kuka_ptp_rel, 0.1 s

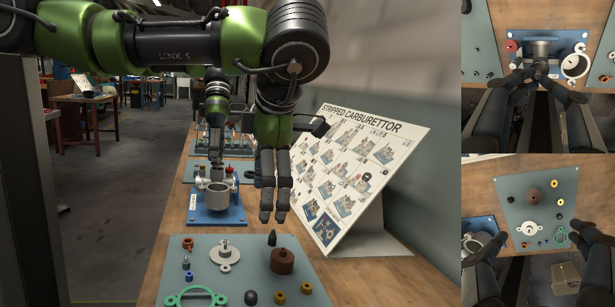R joints 14 4 89 40 -101 81, 481 -248 147, 0 0 -100, 0 -100 0, 99, tips 0 -59 145, 12 57 147, -12 57 147. L joints -24 -4 95 35 -79 107, 403 17 127, 0 6 -100, -7 -100 -6, 1, tips 0 10 145, 12 -12 148, -12 -5 145. Torso joints 826. Base. Camera 388 -641 331, 8 96 -28, 100 -7 6

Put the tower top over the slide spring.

R: GRIP(99.2)
L: GRIP(0.0)
